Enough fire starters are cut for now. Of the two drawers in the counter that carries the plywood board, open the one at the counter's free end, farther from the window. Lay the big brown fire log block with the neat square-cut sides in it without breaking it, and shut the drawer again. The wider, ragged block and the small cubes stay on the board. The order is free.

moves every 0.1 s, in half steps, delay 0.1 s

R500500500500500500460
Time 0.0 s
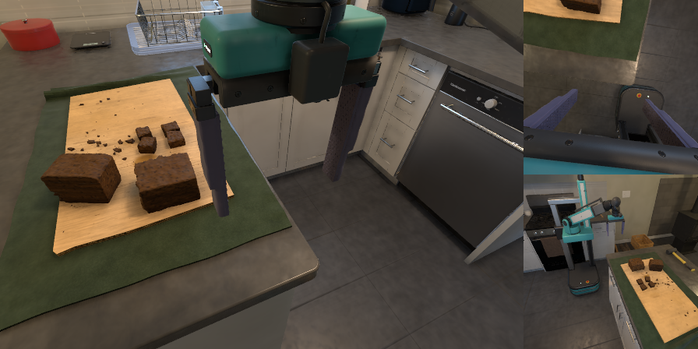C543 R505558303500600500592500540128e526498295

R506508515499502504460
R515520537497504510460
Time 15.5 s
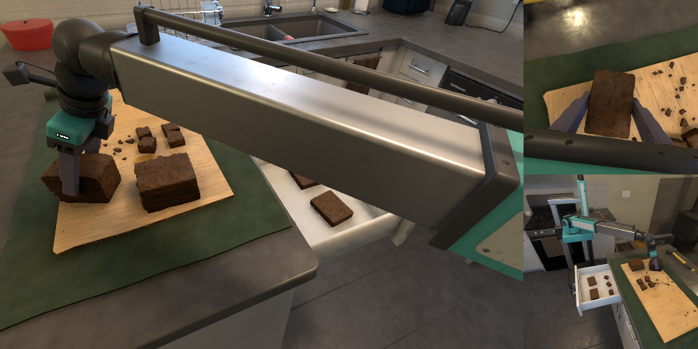C543 R409599350459591499499500600077e459537339

hold
R500500500500500500495
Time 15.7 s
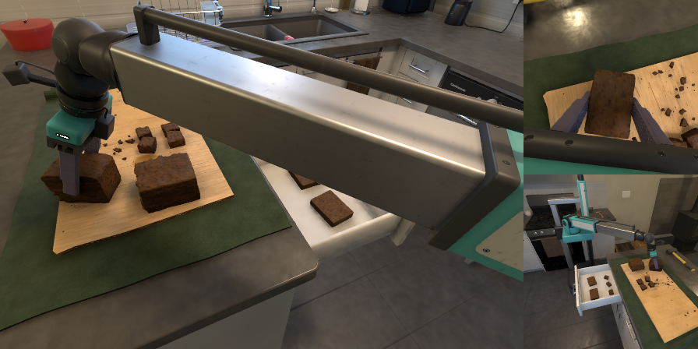C543 R409599350459591499499500600073e459537339

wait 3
R504476499
R508452497
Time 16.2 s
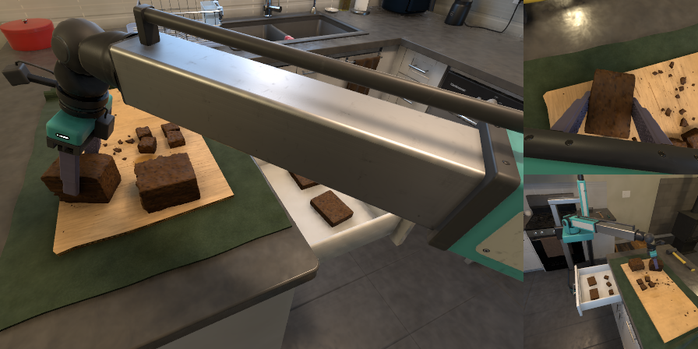C543 R409598349460591499499500600073e460536339

R517420492
R524404489500500500505
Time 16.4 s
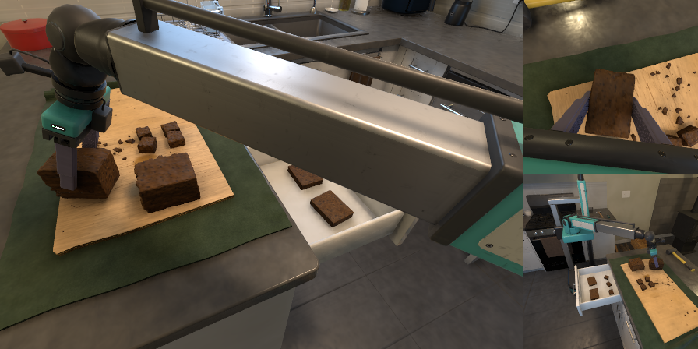C543 R410591349460591499499500600073e461530338

R524406489
R520426491
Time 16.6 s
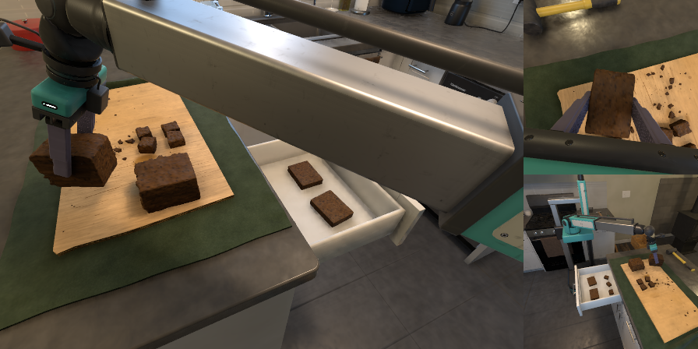C543 R413581348460592500499500600073e463521337

R511458496
R504482499
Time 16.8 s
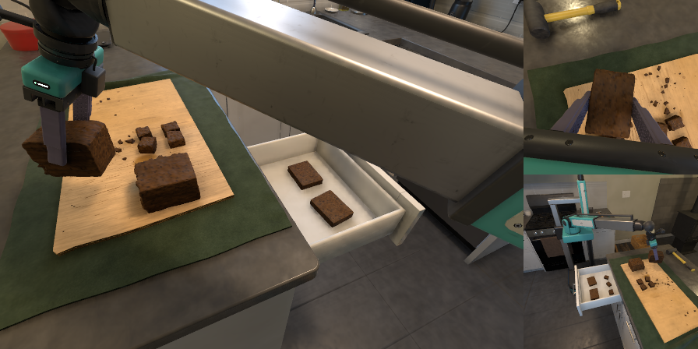C543 R414576347460592499499500600073e464516336

hold
hold
hold
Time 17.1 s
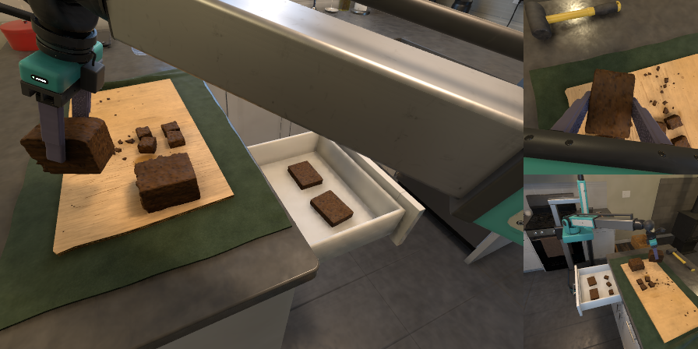C543 R414576347460592499499500600073e464516336

hold
R527496512500510502500
R555496526500520502500
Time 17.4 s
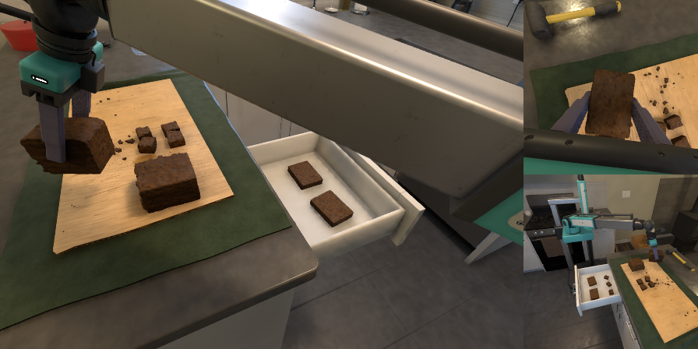C543 R414576347460592500499500600073e466516336

R585496539500528500500
R598496547500534500500
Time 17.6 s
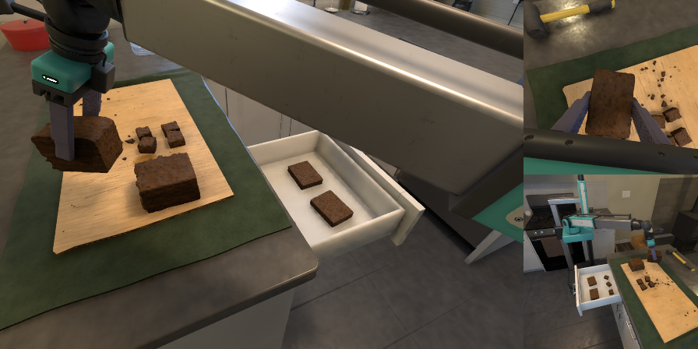C543 R421576351459591503508500600073e474517337

R606496552500538500500
R608496552500538500500
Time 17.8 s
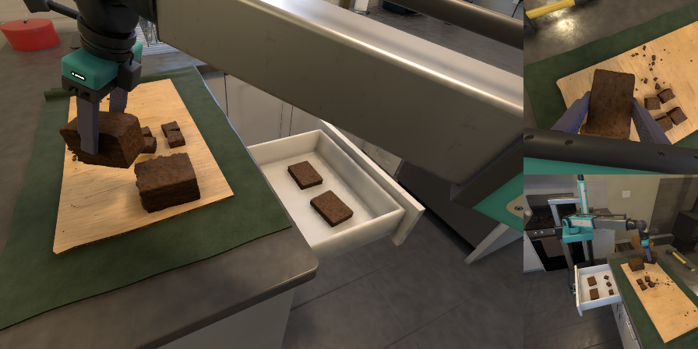C543 R432576356460591508521500598073e484517338

R608496550500538500500
R608496550500538498500
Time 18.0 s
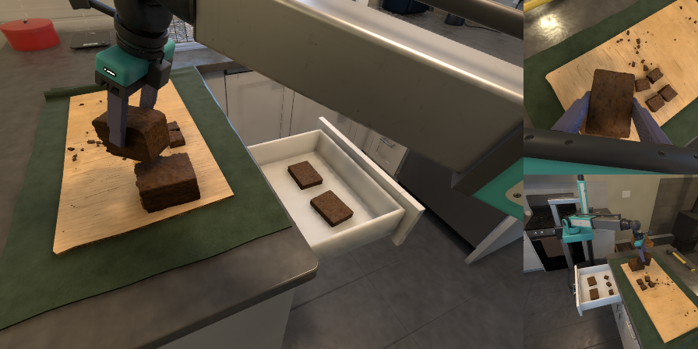C543 R444576361461591514535500594073e494517339

R610498552500538498500
R608502550500538500500
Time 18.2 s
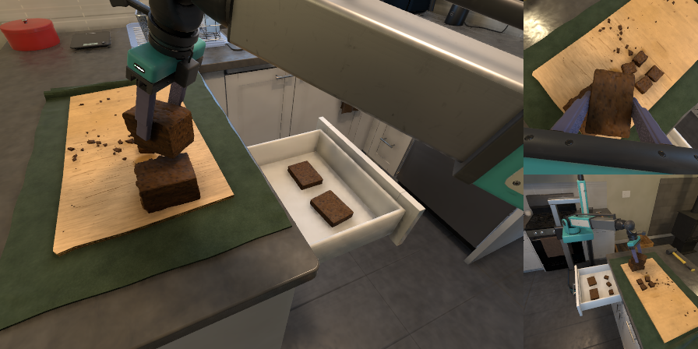C543 R455576367464591519548500588073e503517340

R608506550500538500500
R608506550500536500500
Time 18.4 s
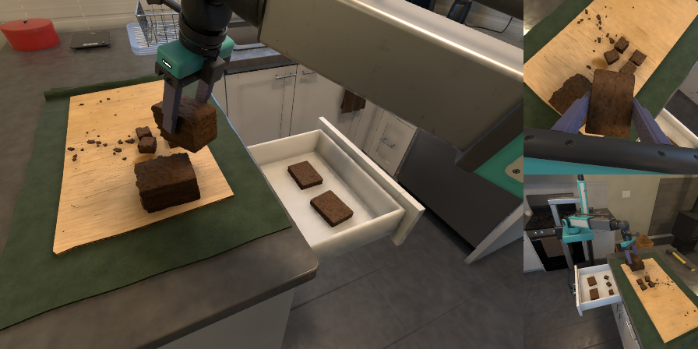C543 R466577372467591524560500580073e511519341

R608510548500534500500
R608514548500532498500
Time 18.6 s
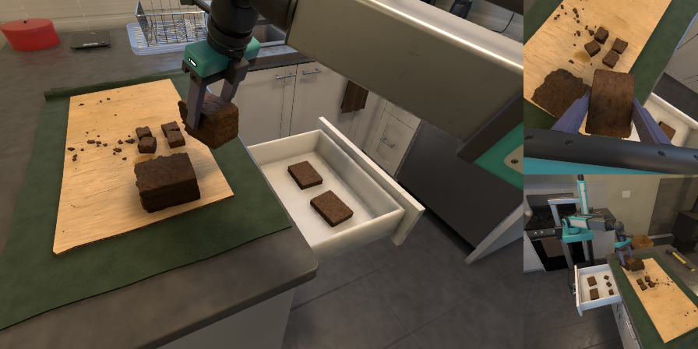C543 R478578378470591528570501572073e520520343

R606520548500530498500
R604524548500530500500
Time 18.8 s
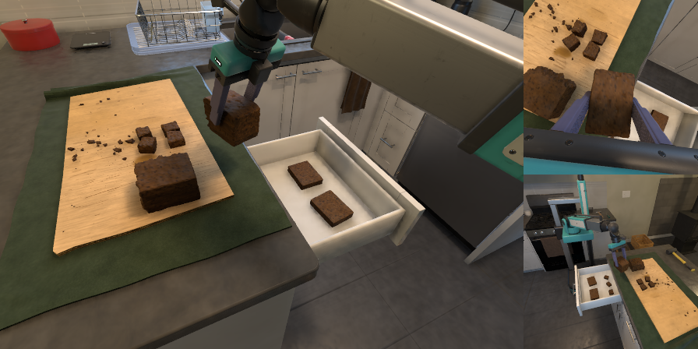C543 R489580383474591531577500563073e527522345

R603534545500528500500
R597546543500524498500
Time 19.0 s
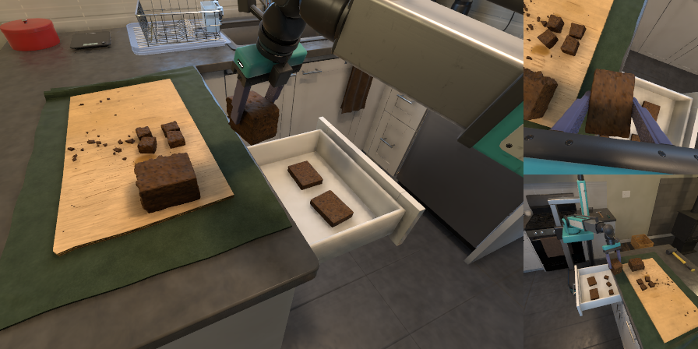C543 R500583388477591534584501555073e535525348

R586564537500520498500
R570578531500518500500
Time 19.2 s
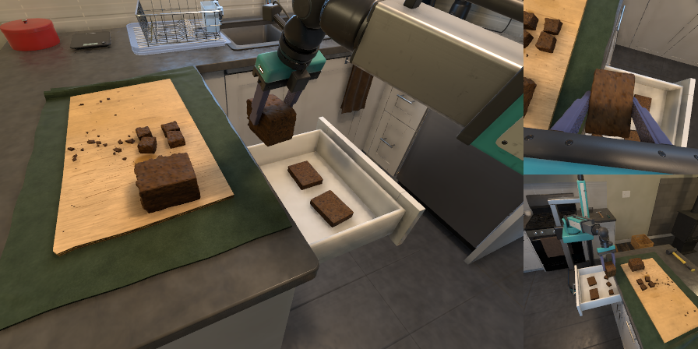C543 R510589392481592535588500548073e542531350

R549592521502514500500
R532602513
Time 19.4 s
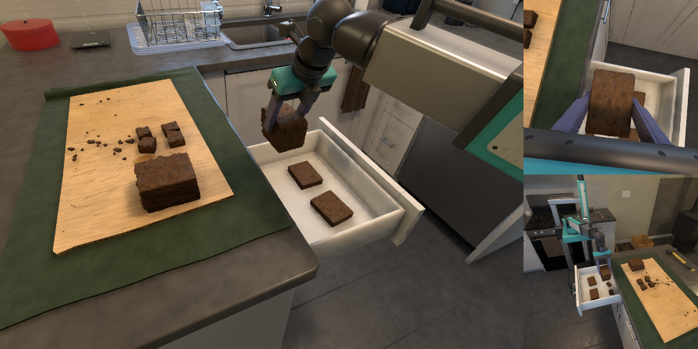C543 R517599396482591537591501542073e546540351

R514610504500504500500
R504608501
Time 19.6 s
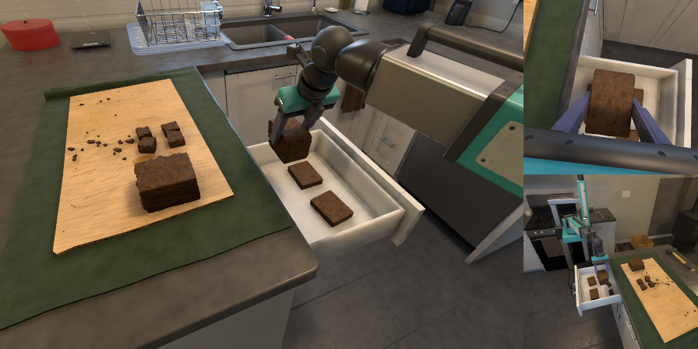C543 R519610397483591538592500540073e547550351

R500600498
R500586498
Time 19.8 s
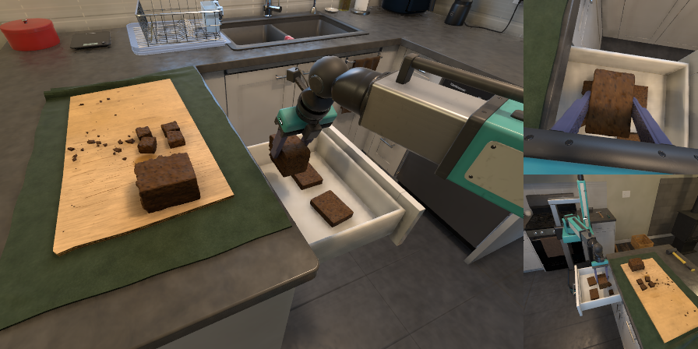C543 R519622397484591537592500539073e547560352

R502564498
R502544498
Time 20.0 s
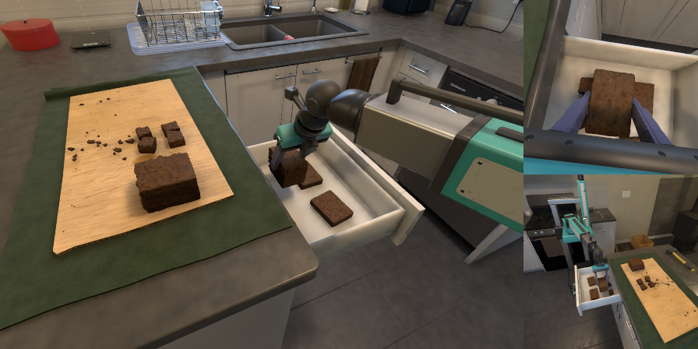C543 R519632397484591537592500539073e547566352

R502534498
R500530498
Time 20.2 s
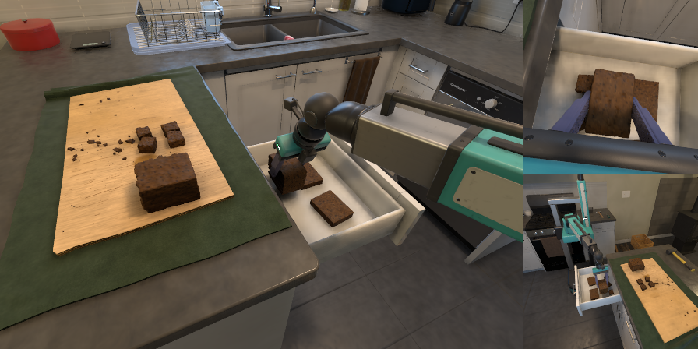C543 R519636397484591537592501539073e547570352

R500526498
R500520498
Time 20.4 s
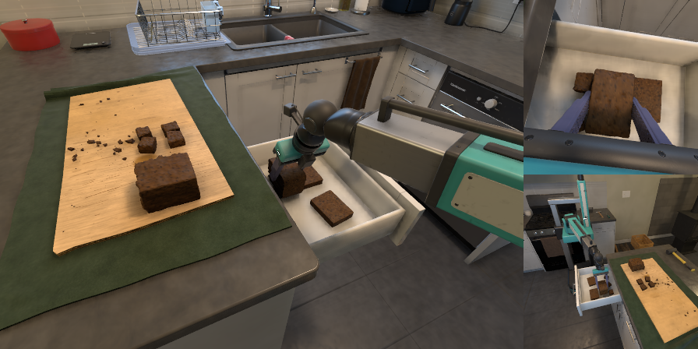C543 R519640397484591537592501539073e547573352

hold
hold
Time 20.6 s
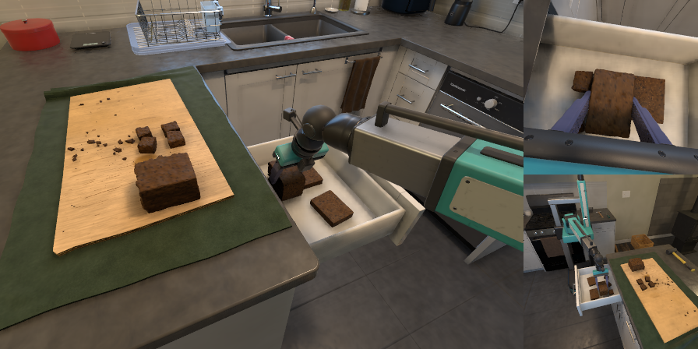C543 R519641397484591538592500539072e547574352

R502502500
hold
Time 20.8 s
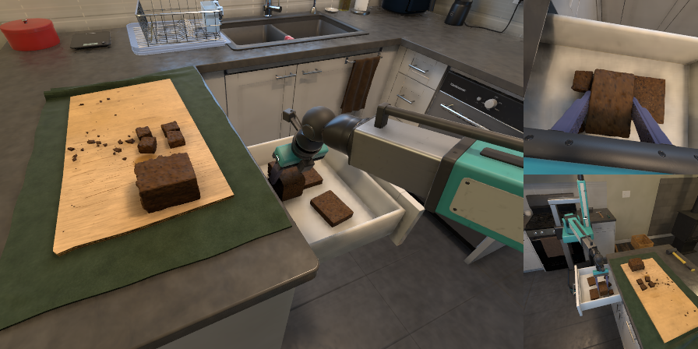C543 R519641397484591538592500540073e547574352

hold
R500504500500500500522
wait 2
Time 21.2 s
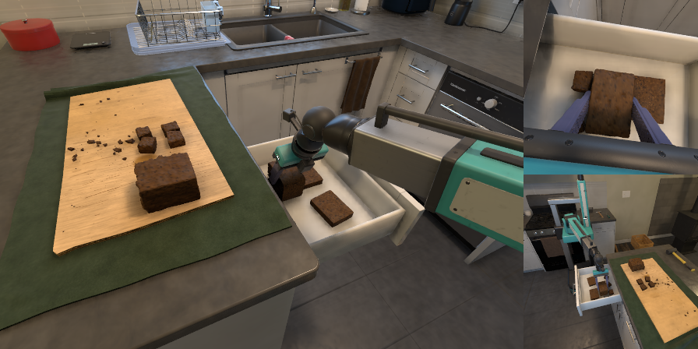C543 R519641397484591538592500540073e547574352

hold
hold
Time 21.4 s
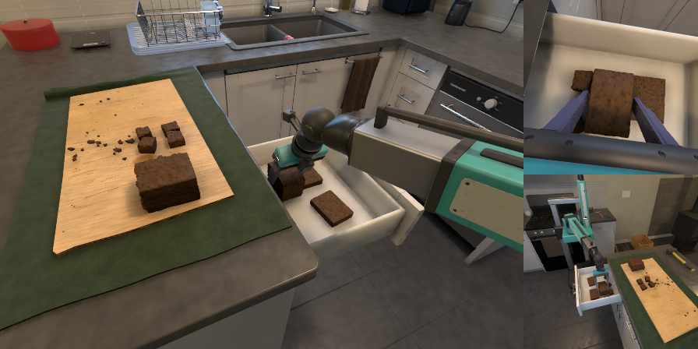C543 R519642397484591538592500540095e547574352

R500500500
R500490500
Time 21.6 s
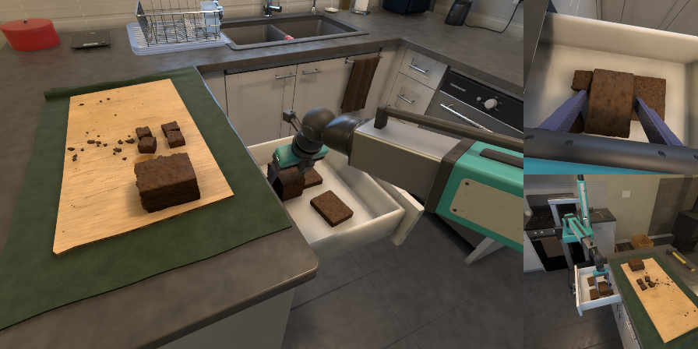C543 R519642397484591538592500540095e547574352

R500470500
R500442500500500500495
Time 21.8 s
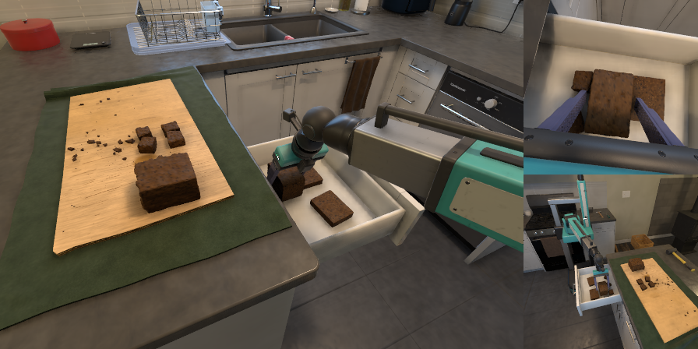C543 R519639397484591538592500540095e547572352

R500418500
R504404503
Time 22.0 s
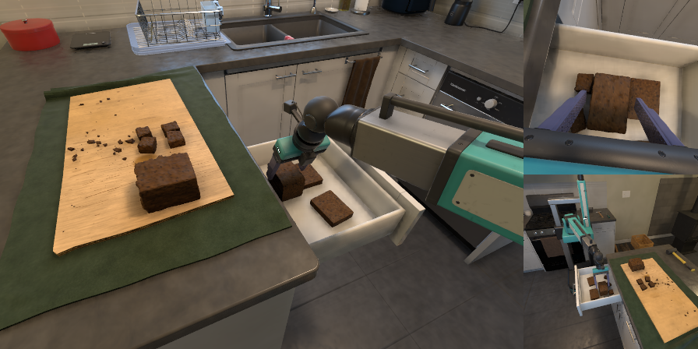C543 R519631397484591538592500540095e547565351

R511402508498500502500
R529418520493498509500
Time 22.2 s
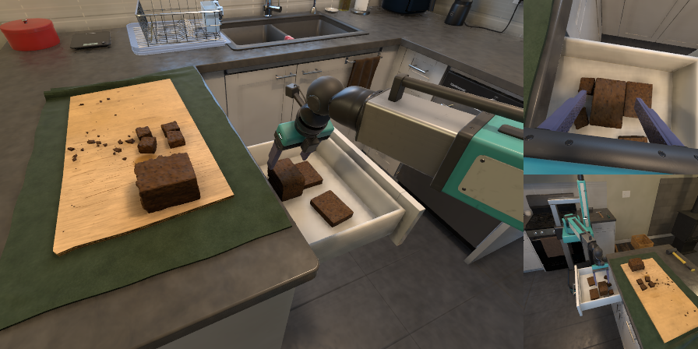C543 R520621397483591537592501540090e548556352

R555446536487498518495
R576474548482496524500
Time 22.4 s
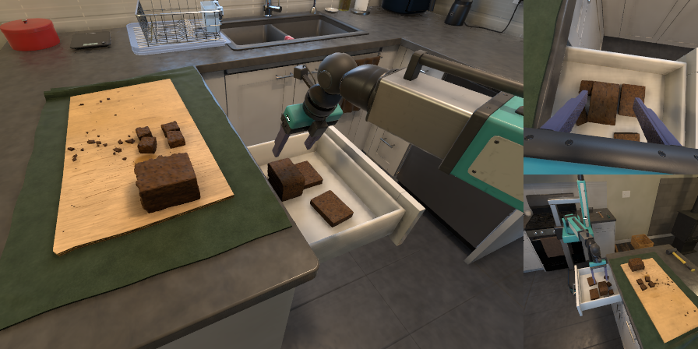C543 R526614401477592533591508540085e556550357

R583490553482496526495
R583494553482498526500
